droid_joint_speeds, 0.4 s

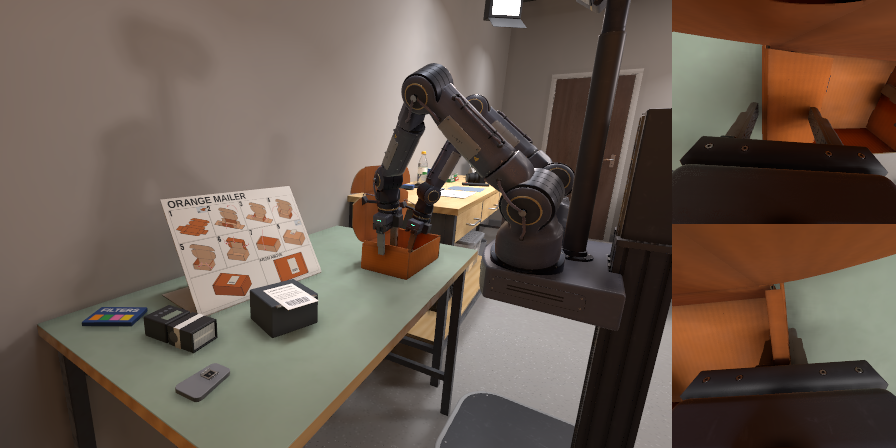R joints -17 52 -15 108 -46 14 50, 484 -145 21, 23 0 -97, 0 -100 0, 12. L joints -4 44 9 104 -30 37 35, 462 95 86, 3 -15 -99, 0 -99 15, 70. Torso joints 508. Base. Camera -46 1089 415, 57 -79 -23, -81 -59 2

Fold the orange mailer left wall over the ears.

[0.01, 0.00, 0.01, -0.01, 0.00, 0.01, -0.01, 1.00, -0.40, 0.15, -0.46, 0.08, -0.41, -0.34, 0.47, 0.90, 0.000, 0.000, 0.000, 0.002]
